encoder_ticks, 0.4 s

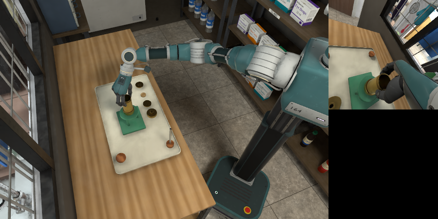R joints -42 51 61 65 93 -71 -66, 205 -696 976, 0 1 -100, 100 8 0, 42, tips 15 18 124, 24 74 125, 6 75 125, -10 42 56, -22 42 51. Torso joints 846. Base. Camera 713 -160 1861, -50 -31 -81, -52 85 -1
1572,2633,2743,2792,3109,1236,1298,42,15,18,124,24,74,125,6,75,125,-10,42,56,-22,42,51,846,0,0,2048

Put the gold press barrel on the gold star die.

1584,2631,2729,2780,3108,1242,1287,27,18,47,116,22,59,121,6,60,121,-10,43,56,-21,41,51,846,0,0,2048
